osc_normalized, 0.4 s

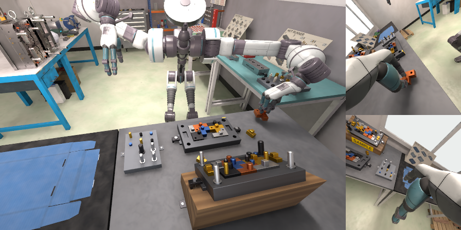R 551 -338 284, 0 0 -100, 100 0 0, 119, tips 21 -14 152, 30 130 154, 6 130 155. L 640 405 72, 1 -5 -100, -19 98 -5, 0, tips 20 -42 153, 25 -72 155, 8 -53 81. Base. Camera 1270 -65 573, -77 -1 -64, 0 100 -1

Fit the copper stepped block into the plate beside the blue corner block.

[0.000, 0.000, 0.000, 0.000, 0.000, 0.000, -1.00, 0.000, 0.000, 0.000, 0.000, 0.000, 0.000, 0.000, 0.000, 0.000, 0.011, -0.019, 0.027, 0.001, 0.000, -0.021, 1.00, 0.000, 0.000, 0.000, 0.000, 0.000, 0.000, 0.001, 0.016, 0.016, 0.000, 0.000, 0.000]
